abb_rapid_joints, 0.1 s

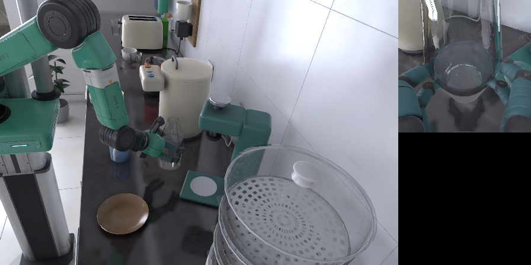R joints -63 50 119 -66 -49 103, 145 548 984, -42 70 -58, 86 51 0, 69, tips 18 -43 146, 18 42 146, -18 42 146, -18 -43 146. Torso joints 907. Camera 901 359 1622, -76 29 -58, 27 96 12
MoveAbsJ [-62.9,49.9,118.9,-65.7,-49.4,102.7], vmax, fine, tool0;
g_MoveTo 69.4;
Set_thumb [18.4,-43.4,146.4];
Set_index [18.4,42.0,146.3];
Set_middle [-18.4,42.4,146.4];
Set_ring [-18.4,-42.9,146.3];
Set_torso [906.5];

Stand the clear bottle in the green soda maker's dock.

MoveAbsJ [-63.6,49.8,119.3,-57.5,-48.5,100.9], vmax, fine, tool0;
g_MoveTo 54.7;
Set_thumb [18.4,-27.7,144.5];
Set_index [18.4,15.8,141.4];
Set_middle [-18.4,15.2,141.4];
Set_ring [-18.4,-15.8,141.4];
